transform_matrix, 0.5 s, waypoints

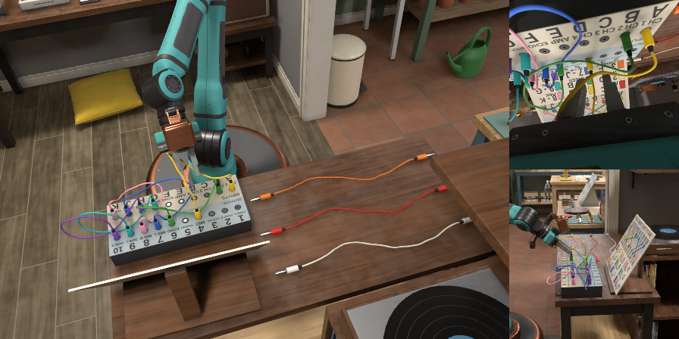R 445 37 926, 70 30 -64, -39 92 0, 26. Camera 1148 280 1726, -67 -7 -74, -5 100 -6
matrix: -0.593 -0.393 0.703 0.445 -0.251 0.920 0.302 0.037 -0.765 0.002 -0.644 0.926; gripper: 0.026

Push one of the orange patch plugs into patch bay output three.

matrix: -0.627 -0.704 0.334 0.421 -0.620 0.710 0.334 0.085 -0.472 0.003 -0.882 0.980
